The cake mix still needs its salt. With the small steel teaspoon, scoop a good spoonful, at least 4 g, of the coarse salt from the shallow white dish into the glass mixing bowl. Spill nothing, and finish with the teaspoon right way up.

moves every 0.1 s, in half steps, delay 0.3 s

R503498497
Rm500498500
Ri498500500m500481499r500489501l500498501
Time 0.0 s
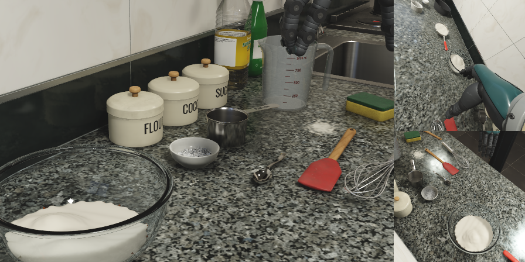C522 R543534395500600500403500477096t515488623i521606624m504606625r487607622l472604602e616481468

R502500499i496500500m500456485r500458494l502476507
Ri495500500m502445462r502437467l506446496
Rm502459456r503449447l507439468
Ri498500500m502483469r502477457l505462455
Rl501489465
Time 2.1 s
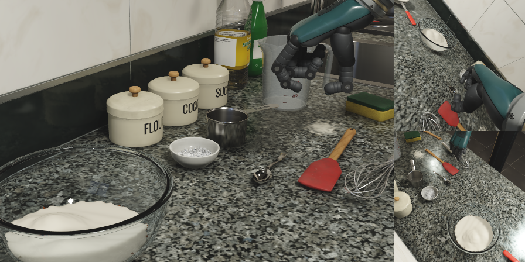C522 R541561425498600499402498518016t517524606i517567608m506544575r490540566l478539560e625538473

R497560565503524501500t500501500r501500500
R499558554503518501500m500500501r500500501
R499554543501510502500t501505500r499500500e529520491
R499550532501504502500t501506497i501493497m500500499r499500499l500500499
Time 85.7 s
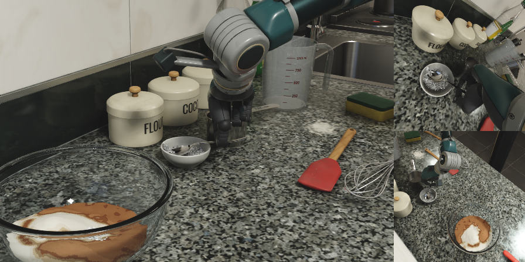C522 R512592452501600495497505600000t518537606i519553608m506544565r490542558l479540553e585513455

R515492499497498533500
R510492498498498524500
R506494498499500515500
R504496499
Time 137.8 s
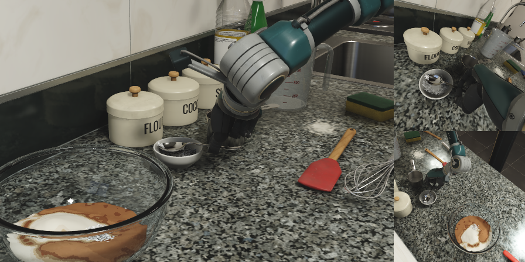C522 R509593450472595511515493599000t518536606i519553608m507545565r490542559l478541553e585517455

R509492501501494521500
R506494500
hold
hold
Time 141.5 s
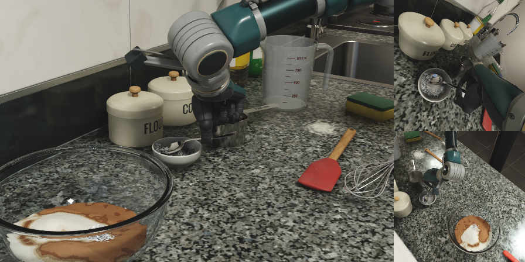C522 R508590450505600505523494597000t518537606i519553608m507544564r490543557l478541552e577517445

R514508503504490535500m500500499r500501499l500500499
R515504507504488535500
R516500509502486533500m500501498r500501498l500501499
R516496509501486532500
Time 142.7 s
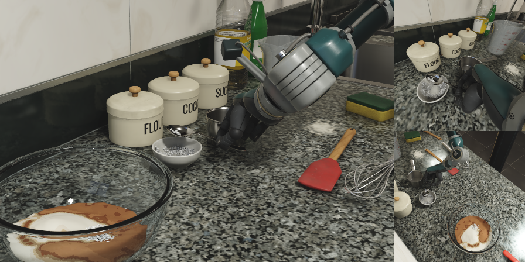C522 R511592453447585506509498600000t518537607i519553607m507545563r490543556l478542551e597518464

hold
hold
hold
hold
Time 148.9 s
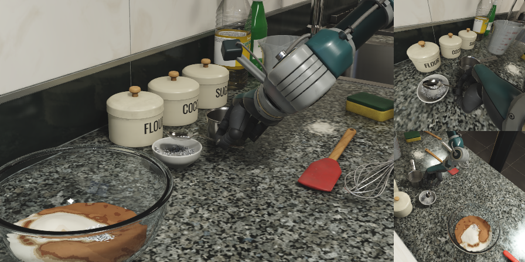C522 R511592453447585506509498600000t519540604i519553609m507545562r490543556l478542551e597518464

Rt500503499
Ri501495497r500500499
Rm500500499
Rt500501500i501497498r500501498l500500499
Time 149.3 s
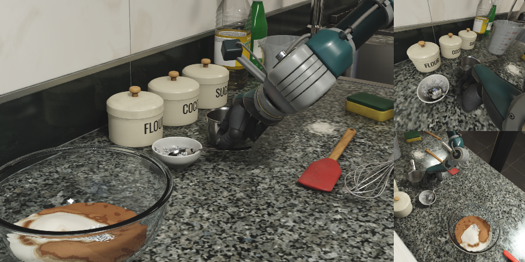C522 R511592453447585506509498600000t518540605i519551608m507545564r490543557l478542551e597518464

Rt499500501i500498499m500500501r500500501l501499500
Rm500499503r500499502l501499502
Rm500499504r500499503l501499503
Ri501498498r500499503
Rm500500502
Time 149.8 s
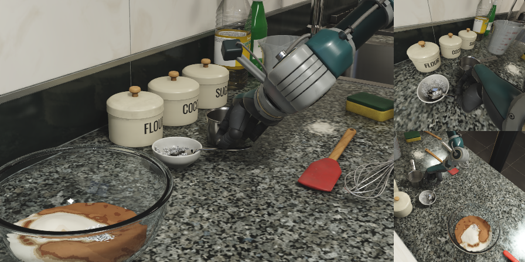C522 R511592453447585506509498600000t518540605i519551608m507545563r490543556l478542551e597518464

Rl501500501
hold
hold
Rm500500501
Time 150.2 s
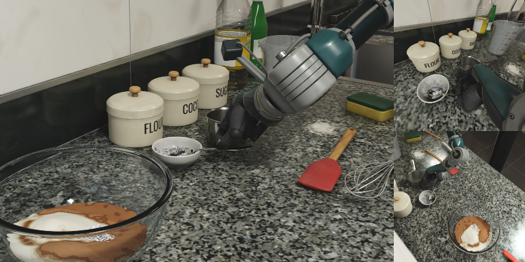C522 R511592453447585506509498600000t518540605i520551608m507544568r490542560l479541554e597518464

hold
hold
hold
hold
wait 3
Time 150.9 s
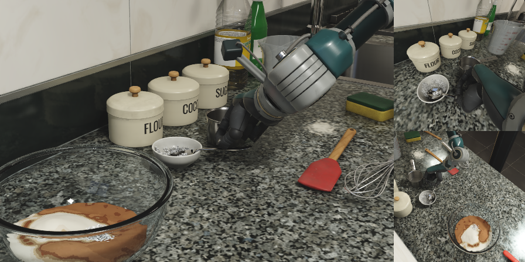C522 R511592453447585506509498600000t518540605i520551608m507544568r490542560l479541554e597518464

hold
Rt500501500i500497498
hold
hold
hold
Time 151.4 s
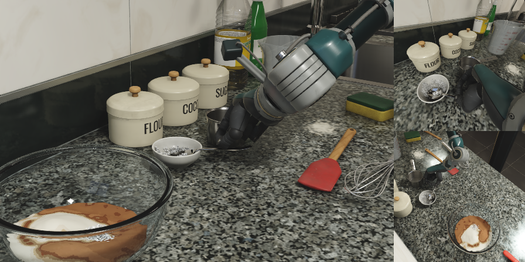C522 R511592453447585506509498600000t518540605i520551608m507544568r490542560l479541554e597518464

Ri500498499
hold
Ri501498498
hold
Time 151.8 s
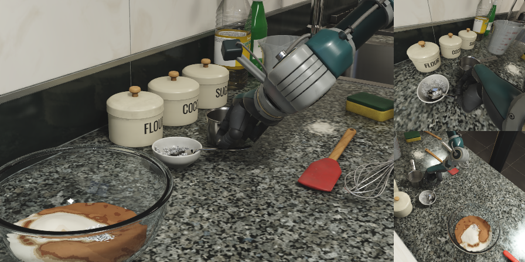C522 R511592453447585506509498600000t518540605i519551608m507544568r490542560l479541554e597518464

hold
hold
hold
hold
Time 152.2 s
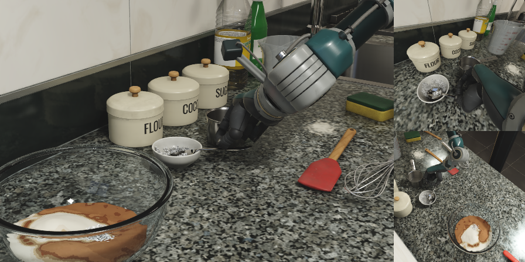C522 R511592453447585506509498600000t518540605i520551608m507544568r490542560l479541554e597518464

hold
hold
hold
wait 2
Rt500500499
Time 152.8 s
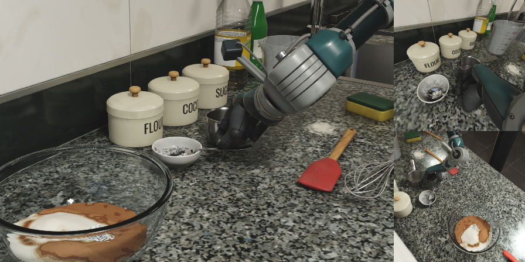C522 R511592453447585506509498600000t518540605i520552608m507544568r490542560l479541554e597518464

Rt500500499
Rt501500500
Rt500500501
Ri500498499
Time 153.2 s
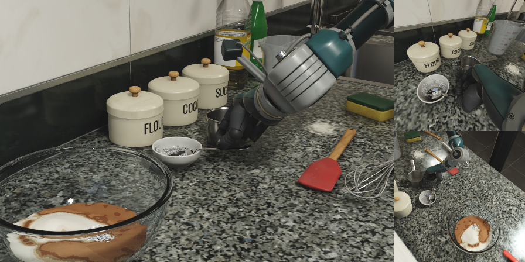C522 R511592453447585506509498600000t518540605i520551608m507544568r490542560l479541554e597518464

hold
Rt500501500
hold
Ri500497498
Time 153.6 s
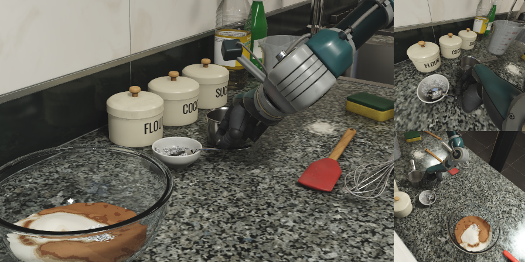C522 R511592453447585506509498600000t518539605i520551608m507544568r490542560l479541554e597518464

Rt500501500
hold
hold
hold
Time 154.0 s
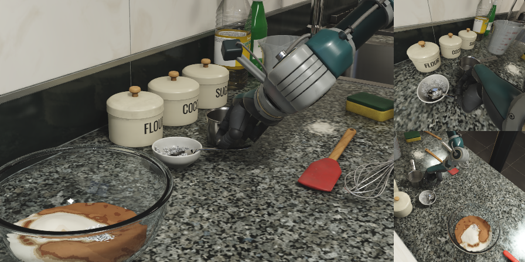C522 R511592453447585506509498600000t518540605i519551608m507544568r490542560l479541554e597518464

Ri501498499
hold
hold
hold
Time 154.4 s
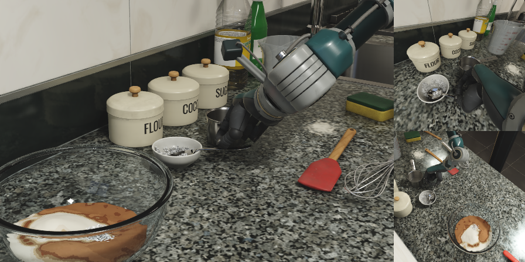C522 R511592453447585506509498600000t518540605i519551608m507544568r490542560l479541554e597518464

hold
hold
hold
Ri500497498
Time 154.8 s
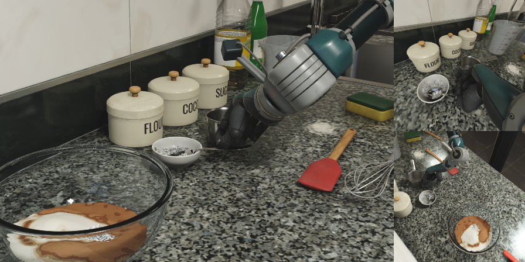C522 R511592453447585506509498600000t518540605i520551608m507544568r490542560l479541554e597518464

hold
hold
Ri500498499
hold
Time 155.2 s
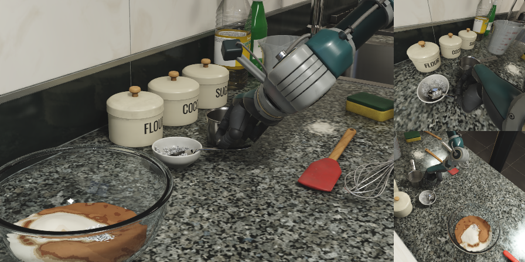C522 R511592453447585506509498600000t518540605i520551608m507544568r490542560l479541554e597518464

hold
hold
hold
hold
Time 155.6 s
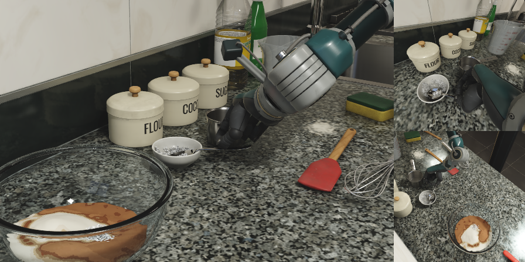C522 R511592453447585506509498600000t518540605i519551608m507544568r490542560l479541554e597518464

hold
hold
hold
hold
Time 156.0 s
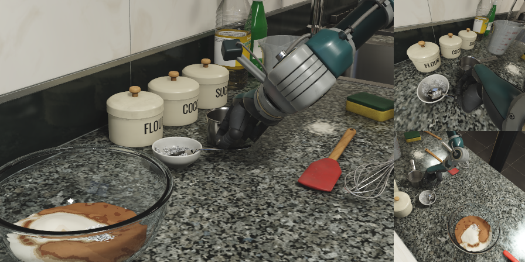C522 R511592453447585506509498600000t518540605i519551608m507544568r490542560l479541554e597518464

hold
hold
hold
hold
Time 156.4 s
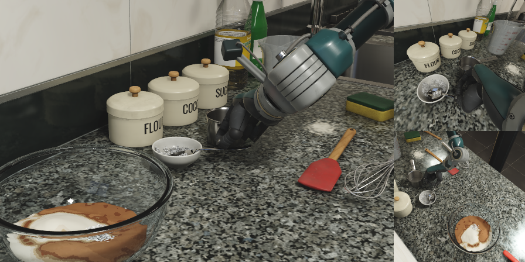C522 R511592453447585506509498600000t518540605i519551608m507544568r490542560l479541554e597518464

hold
hold
hold
hold
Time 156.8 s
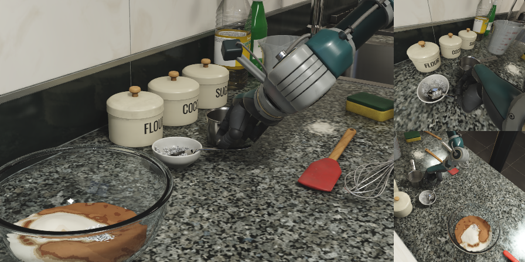C522 R511592453447585506509498600000t518540605i519551608m507544568r490542560l479541554e597518464

hold
hold
hold
hold
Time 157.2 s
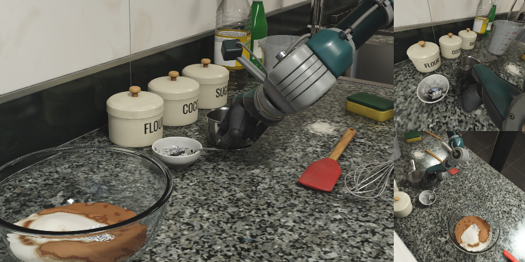C522 R511592453447585506509498600000t518540605i519551608m507544568r490542560l479541554e597518464

hold
hold
hold
hold
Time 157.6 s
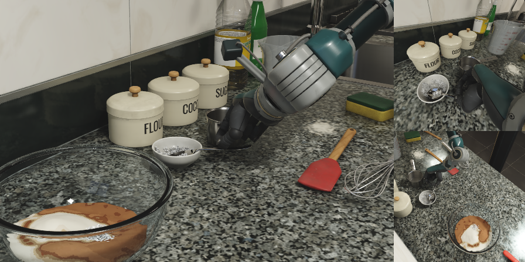C522 R511592453447585506509498600000t518540605i519551608m507544568r490542560l479541554e597518464

hold
hold
hold
hold
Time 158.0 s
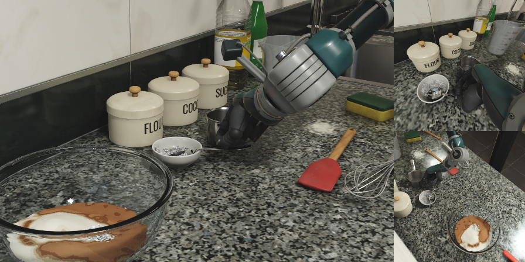C522 R511592453447585506509498600000t518540605i519551608m507544568r490542560l479541554e597518464

hold
hold
hold
hold
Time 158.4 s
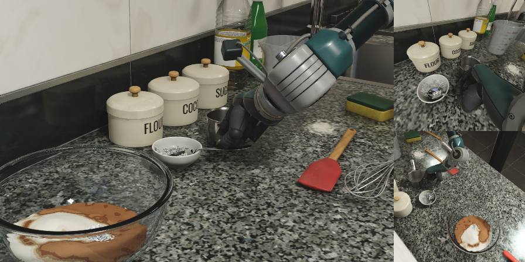C522 R511592453447585506509498600000t518540605i519551608m507544568r490542560l479541554e597518464

Ri501498498
hold
hold
hold
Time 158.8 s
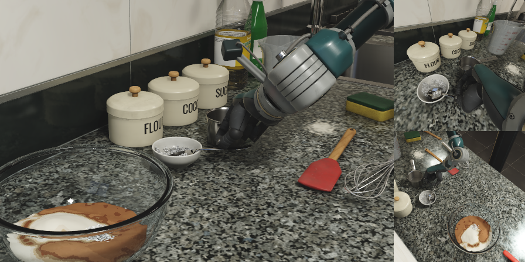C522 R511592453447585506509498600000t518540605i519551608m507544568r490542560l479541554e597518464

Rt500501500
Rt500501500
Rt500501500
Rt500500499
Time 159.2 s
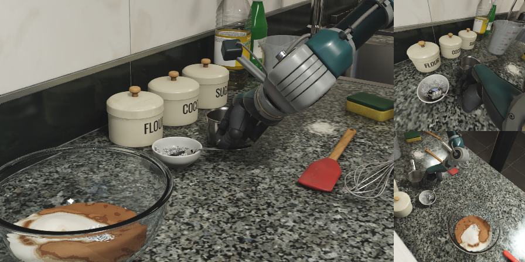C522 R511592453447585506509498600000t518540605i520551608m507544568r490542560l479541554e597518464

Rt500500499
Rt500501500i500499499
Rt500501501
hold
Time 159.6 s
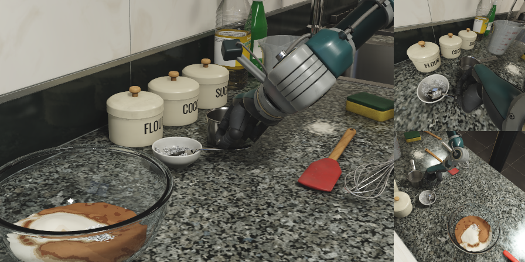C522 R511592453447585506509498600000t518539605i520551608m507544568r490542560l479541554e597518464

Ri500498499
hold
hold
hold
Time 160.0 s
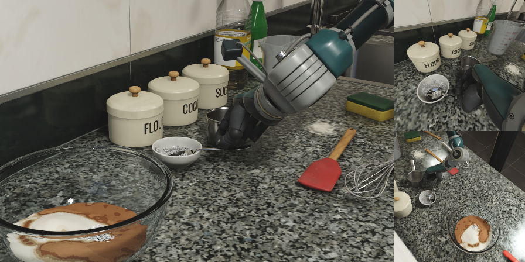C522 R511592453447585506509498600000t518540605i520551608m507544568r490542560l479541554e597518464

hold
hold
hold
hold
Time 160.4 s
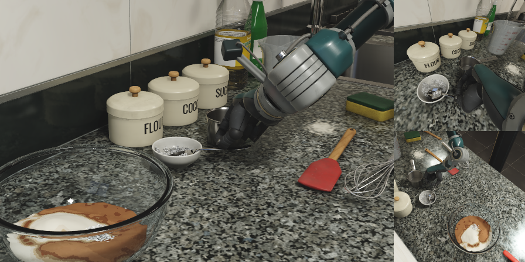C522 R511592453447585506509498600000t518540606i520551608m507544568r490542560l479541554e597518464

hold
hold
Ri500497498
hold
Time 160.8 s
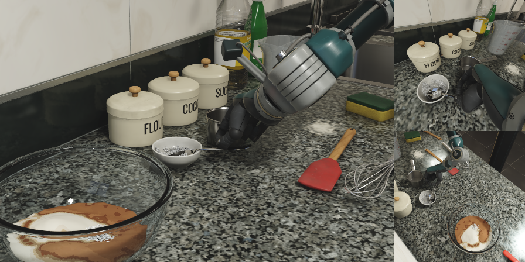C522 R511592453447585506509498600000t518540606i520551608m507544568r490542560l479541554e597518464

Rt500501500
hold
hold
Ri501498499
